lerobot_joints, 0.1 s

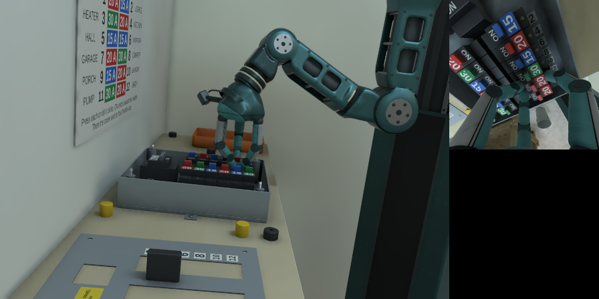R joints 35 -7 127 15 -84 157, 335 -152 72, -3 -1 -100, -99 17 3, 27, tips 0 -8 153, 42 24 154, -8 5 153. Torso joints 763. Base. Camera 901 513 300, -61 -76 -23, -79 60 10
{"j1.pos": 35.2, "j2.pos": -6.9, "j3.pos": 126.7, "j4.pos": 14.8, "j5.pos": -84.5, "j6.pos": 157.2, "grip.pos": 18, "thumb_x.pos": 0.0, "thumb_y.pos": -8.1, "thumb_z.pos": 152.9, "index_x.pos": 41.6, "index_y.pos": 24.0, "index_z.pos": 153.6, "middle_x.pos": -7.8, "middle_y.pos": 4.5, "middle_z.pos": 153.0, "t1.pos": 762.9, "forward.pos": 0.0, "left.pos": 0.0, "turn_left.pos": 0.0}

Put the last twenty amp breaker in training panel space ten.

{"j1.pos": 35.1, "j2.pos": -6.6, "j3.pos": 127.4, "j4.pos": 14.6, "j5.pos": -85.7, "j6.pos": 157.6, "grip.pos": 8, "thumb_x.pos": 0.0, "thumb_y.pos": -9.2, "thumb_z.pos": 153.9, "index_x.pos": 23.4, "index_y.pos": 13.5, "index_z.pos": 150.3, "middle_x.pos": -4.8, "middle_y.pos": 2.5, "middle_z.pos": 153.0, "t1.pos": 762.4, "forward.pos": 0.1, "left.pos": 0.0, "turn_left.pos": 0.0}
